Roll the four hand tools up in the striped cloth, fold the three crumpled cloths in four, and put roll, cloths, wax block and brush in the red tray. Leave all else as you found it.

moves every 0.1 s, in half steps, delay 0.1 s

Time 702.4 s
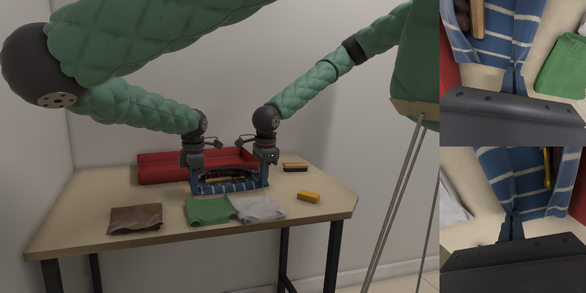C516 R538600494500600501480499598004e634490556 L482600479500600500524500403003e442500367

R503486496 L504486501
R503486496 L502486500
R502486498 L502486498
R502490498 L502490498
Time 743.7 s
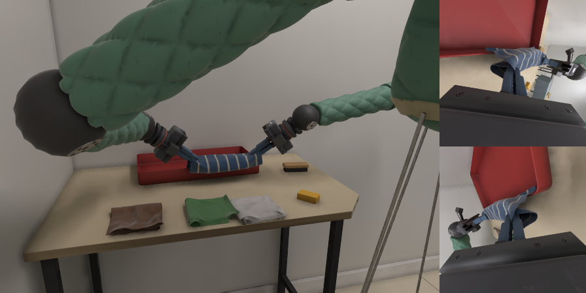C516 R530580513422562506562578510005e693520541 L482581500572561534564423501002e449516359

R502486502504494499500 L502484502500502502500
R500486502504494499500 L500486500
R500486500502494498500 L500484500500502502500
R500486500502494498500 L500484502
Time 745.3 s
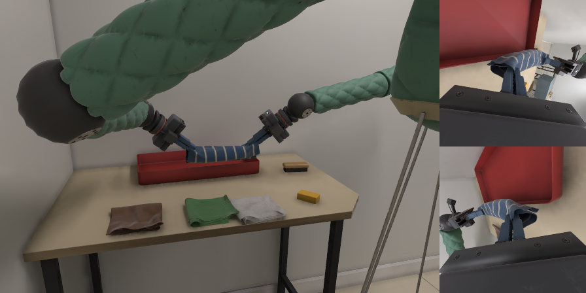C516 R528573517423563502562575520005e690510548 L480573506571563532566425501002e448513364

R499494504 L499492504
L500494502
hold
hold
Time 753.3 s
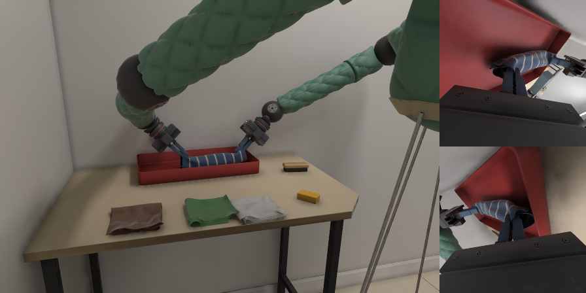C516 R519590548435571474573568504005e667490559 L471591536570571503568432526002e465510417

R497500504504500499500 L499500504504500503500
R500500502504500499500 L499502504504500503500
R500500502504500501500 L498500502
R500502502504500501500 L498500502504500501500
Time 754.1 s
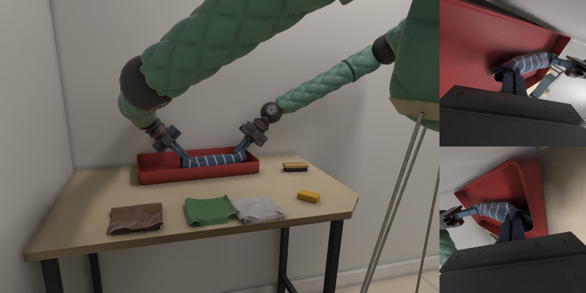C516 R519592551435573478573568508005e665489559 L470593539568573506570432523002e466511418

hold
hold
R500496498
hold
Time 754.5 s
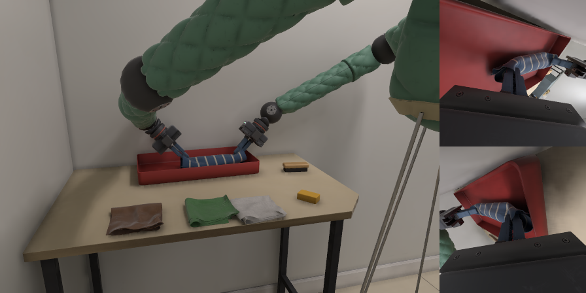C516 R519592551435573478573568508005e665489559 L470593539568573506570432522002e466511418

hold
hold
R501496494504500503500 L499496494502500500500
R502496490 L500496490504500499500
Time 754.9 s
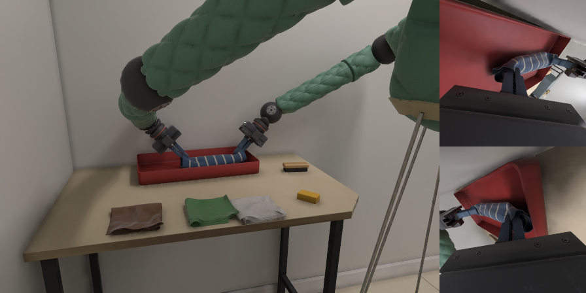C516 R519593551435572479573568508004e666489559 L470593539568573507570432522002e466511418

R502496488504500503500 L502498490506500499500
R502496490506500503500 L502498490506500499500
R502496490506500503500e486504499 L502498490504500499500
R502496490504500503500 L500498490504498499500
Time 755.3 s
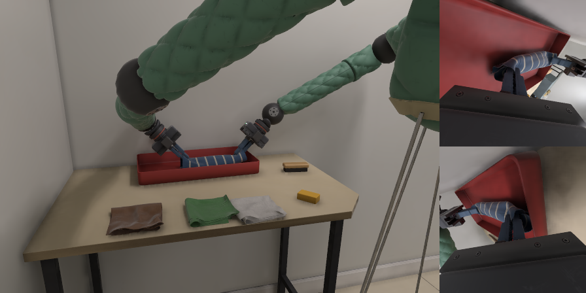C516 R519593550433572481571569511005e666488560 L471593537569572510570431519002e464512414

R502496490504500503500 L500498490506498499500
R502496490506500503504 L502498488506500499510
L503498492502502498506
R501496494502502500506 L501496496500500500505
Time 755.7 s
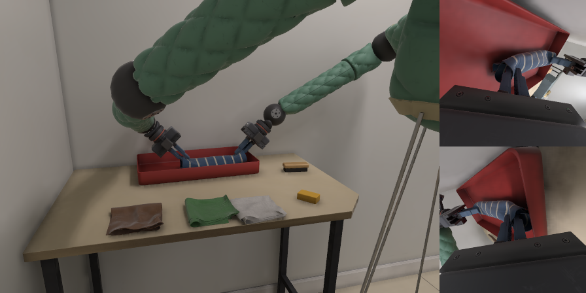C516 R519592549431571483570571513007e666487560 L471593536569571512569430517012e463513411

R499496494
R497494493500500500507 L501496496500500500513
hold
R499494494
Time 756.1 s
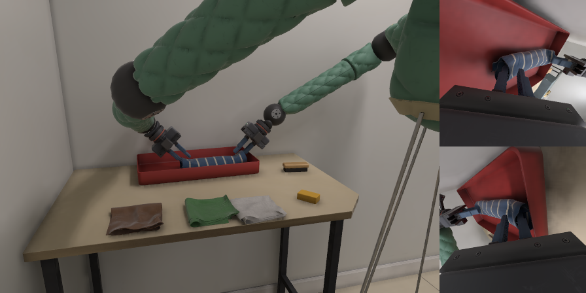C516 R519592549431570483570571512020e665486560 L471593536569571512569430517020e463513411

R503490494 L496494497
R507488497 L492490497
R509488497 L491488494
R507488497 L489490494
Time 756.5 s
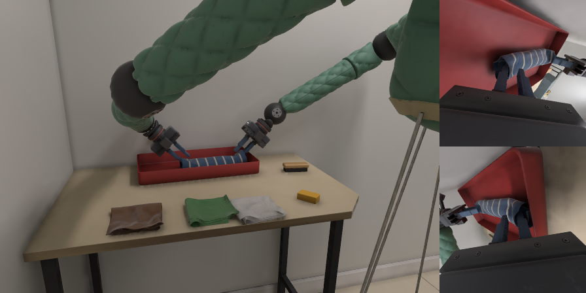C516 R520591549431570483570571512020e667486560 L470592535569571512569430517020e463513411

R507488497 L489492494
R507488497 L491492496
R507488497 L491492496
R509488497 L491490494502500500500e511492526
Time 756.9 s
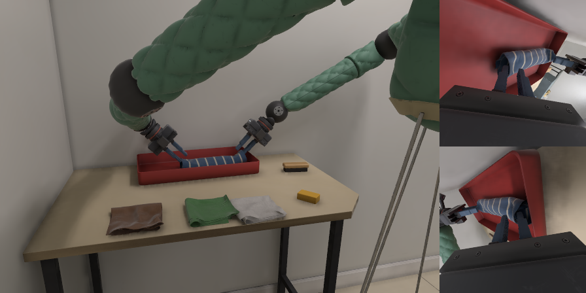C516 R522589549431571483570571512020e669485561 L467591535569571512569430517020e462512411

R511488496504500501500 L489488492504500501500
R511486494508500501500 L487484492508500501500
R512484492510500500500 L488484490510500502500
R512484492510500500500e493492503 L488484490510500502500
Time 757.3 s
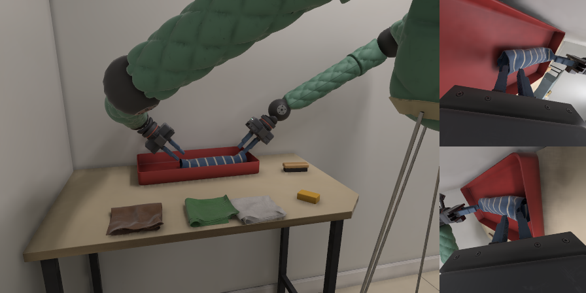C516 R524587550431571486569570515020e671482561 L465589534569571515570430514020e460511407

R512486492510500502500 L487484492510500502500
R511488494508500503500 L487484492508500501500
R511488494508500501500 L491484492508500501500
R511486496510500502500 L489486492510500502500
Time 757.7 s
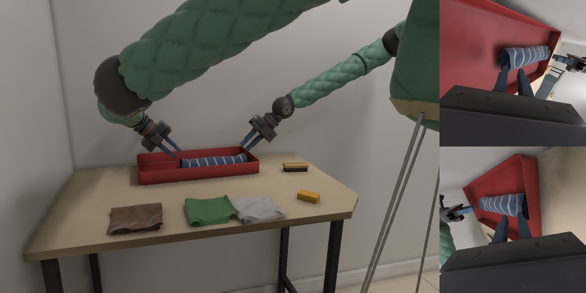C516 R527584549430571491568570520020e676483560 L462586533568571520571430509020e457510403

R511486494510500502500 L487486492510500502500
R512486492508500501500 L487484492508500501500
R507490495 L493490493506500501500
R501496494502500500500
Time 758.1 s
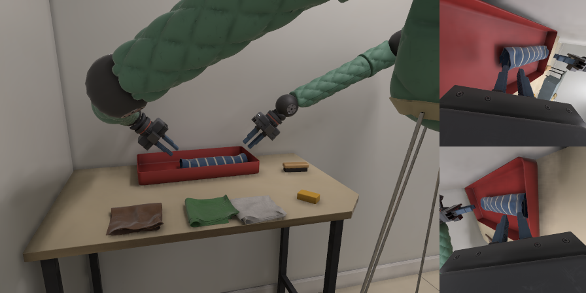C516 R529582549429570495568570524020e681486559 L460583531567570524571430505020e456510399

R499498496
hold
R501496496 L499494496
R506492491e483490505 L496490491502502502500
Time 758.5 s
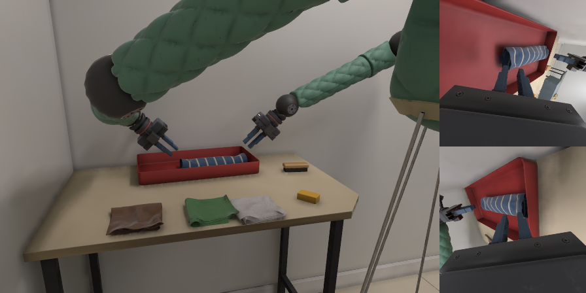C516 R529582549429570495568570524020e681486559 L460584531567570524571430505020e456511399

R511486486503500496503 L493486484503504505500
R518480481505498495500 L488482477505506507500
R525478476505498493505 L485478473506508509503
R525476476503498492500 L483476471508508512500
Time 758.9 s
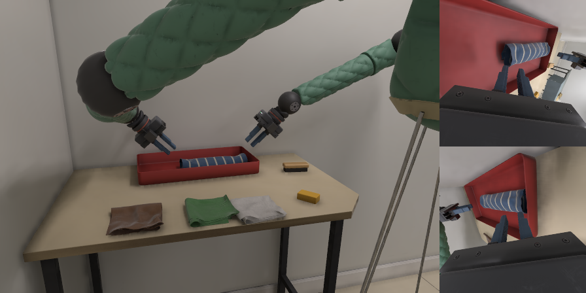C516 R532579546432573497570567527025e684484559 L457580528564573524575434499020e453508394

R525476476503496492500 L483476471506508511500
R525476476505496493500 L483476471506510511500e489484494
R525476476506498491503 L483478472506510511500e489482494
R523480472504496491500 L483482469506512511500
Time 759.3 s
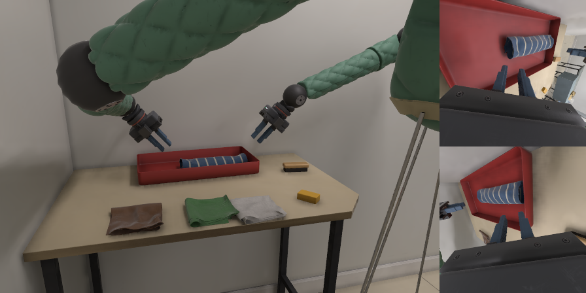C516 R538574541436577498573561530028e688481559 L453576522559577523581441491023e448504387

R522484467506494491500e491482506 L486484467506516511500
R521488463506492489500e482484507 L487490461506518513503
R519488461506492487504e478484508 L489494459505520517500
R520492459506492487500 L491496460505520517500
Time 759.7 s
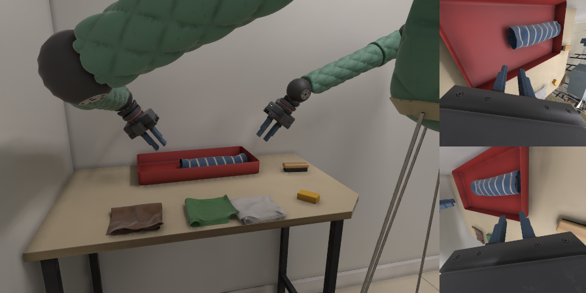C516 R542572535442581498575555536032e689478559 L451574515554581520584449480023e446502382

R520492459506490487500 L489496459505520515500
R519492461504490487500 L491496462503520515500
R519494461504490487504 L491496462503522517500
R520492459506490487500 L491496462503522517500
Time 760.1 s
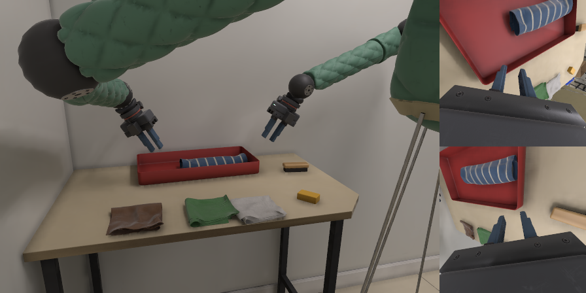C516 R547570526451587498578545545036e686475561 L448574506545588514585463462026e443498374

R519492461506492489500e472488507 L489496461503520515503
R522492459506492489500 L491496462505520515500
R521492461506490487504 L489494461505520515500
R520490459504490487500 L489494461503522517500
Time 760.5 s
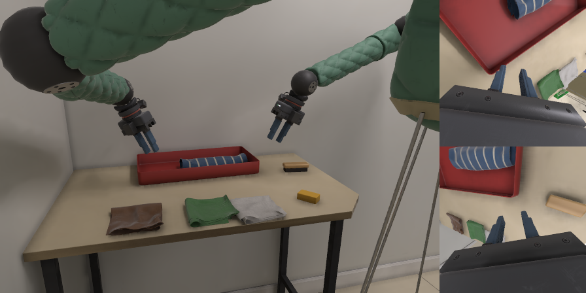C516 R551569517459591499578535552040e683472562 L445574497536592511582474448029e440495367

R519492461504492487500 L490496464503522517500e494484491
R521494461506490487500 L491498462505520515500
R521494461506490487504 L491496462505520515500
R520494459504490489500e464492506 L493498462501520514500
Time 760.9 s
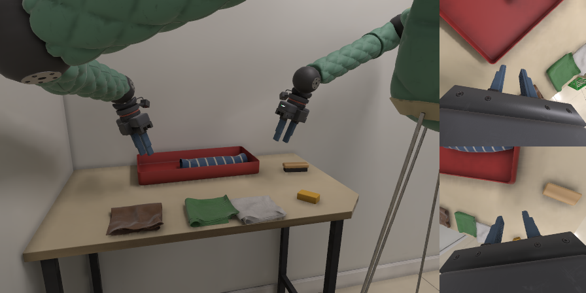C516 R555568509469595501577525559044e678471563 L443574489526596509575486435029e438491360

R518496458504490489500e462490507 L497500463500520512500
R516502458502490488500 L497504463499520508500
R516506456502490490503 L500508464497520506500
R516508458501488492500 L502510464495520507500
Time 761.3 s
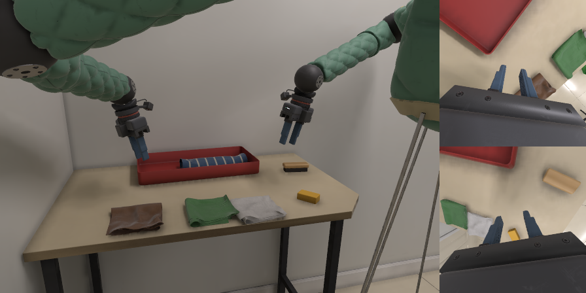C516 R559569500476597501574518565047e671471563 L442575481521598505565490424029e438489356

R516508458502488490500 L503510462495520507503
R516506456500490490500 L502508464495520505500
R516506456500490490503e457504500 L500510464495520505500
R516506458502490490500e455504500 L502508464495520505500
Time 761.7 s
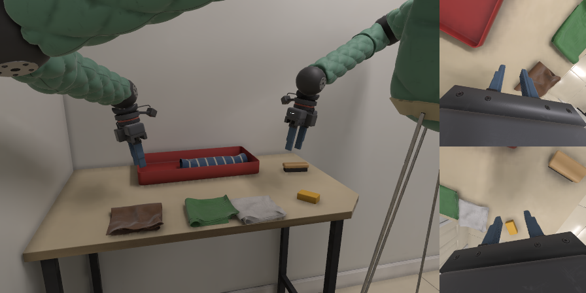C516 R562571491484599499569512571050e664472563 L442578473516599498553490416032e437488352

R514506458501488492500e459504501 L502508464495520507500
R516508456501488492500e456506498 L500510464497520508500
R516506458502490490503 L502510464497520506500
R516506458502490490500 L503508462495520505500
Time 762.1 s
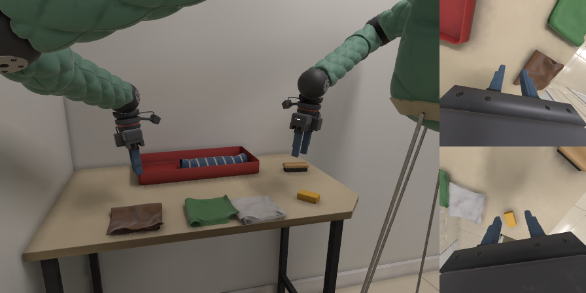C516 R564572481490600500563506577053e655474563 L442581465511599493539489409032e437487348

R516506458500488490500 L502508464495520505500
R516506458500488490500 L502508466495520507500
R515506460501490492500 L502508466495520507500
R514504468501492494500 L501506472497516506500
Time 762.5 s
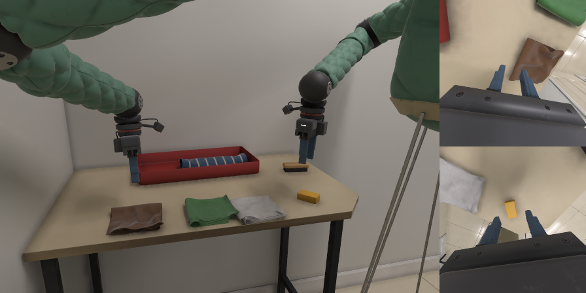C516 R567574472497600500557501582053e646477562 L442583457505599488525487404032e437486344

R510502477501494494503e470502497 L502504480497510504500
R506500487e482496501
Re494496501 L503496496500502500500
hold
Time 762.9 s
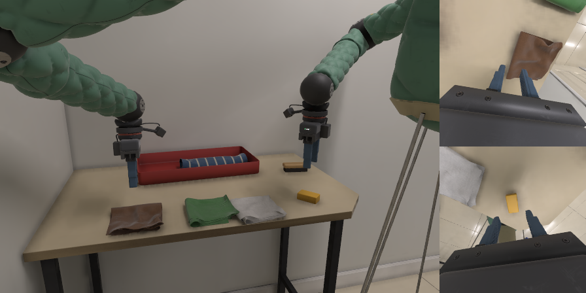C516 R568575469500600501555499584056e642477561 L442584455503599487521487403032e437486343

hold
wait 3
L504498501
R506500501 L506498503
hold
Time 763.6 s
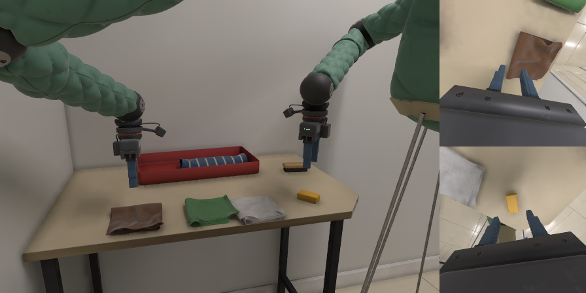C516 R569575469500600501555499584056e642477561 L442584455503599487520487403032e437486343

hold
hold
L505504497500502500500
L505514495e501506516
L505518493498502500500
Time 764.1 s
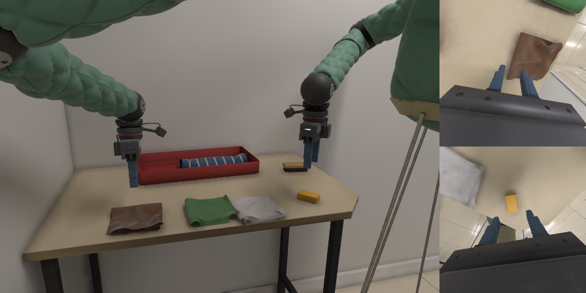C516 R569575469500600501555499584056e642477561 L442586455503599487520487403032e437486343

L503516494498504500500
L505518495
L505516493500504502500
L505518493
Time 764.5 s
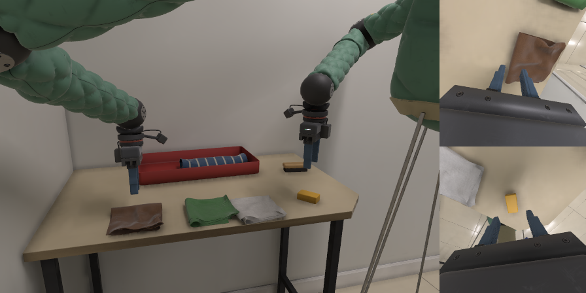C516 R569575470500600501555499584056e642477561 L443590453503599486518485403032e437487344

L505518493500504500500
L505518493
L505516495498502500500
L505516497
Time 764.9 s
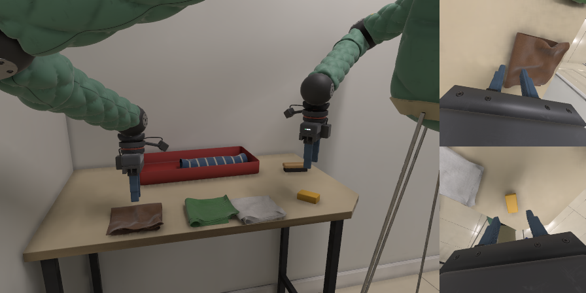C516 R569575469500600501555499584056e642477561 L443595452503599485515485402032e438489344

L504516499
L502516500
L502516500
L502512498
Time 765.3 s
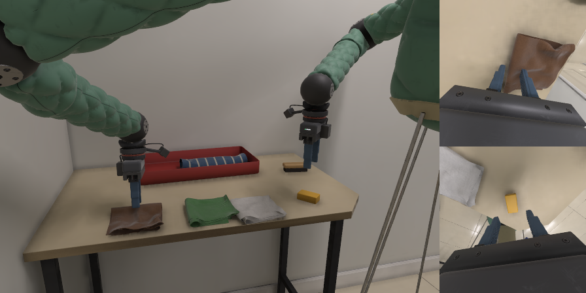C516 R569575470500600501555499584056e642477561 L443599452503599485515484402032e439492345

L502504498
L502502500
L502502500500502500496
L502500498
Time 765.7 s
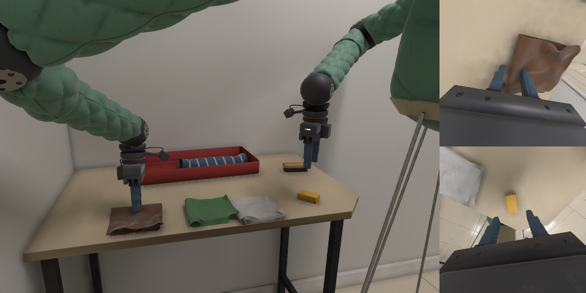C516 R569575469500600501555499584056e642477561 L443602452503599485514484402032e439492346

L503498496500500502491
L503496494
L503496494500500500495
L503496494
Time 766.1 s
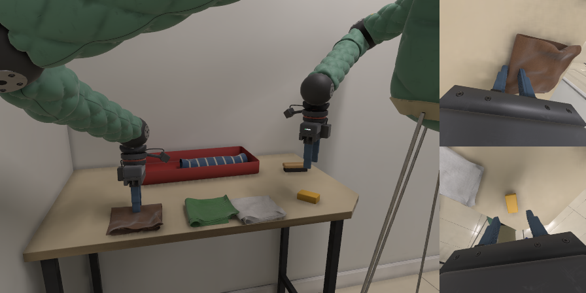C516 R569575470500600501555499584056e642477561 L443602451502599485514484402018e439492345

L503496494500500500495
hold
L503498496500500500493
L503496494500500500493
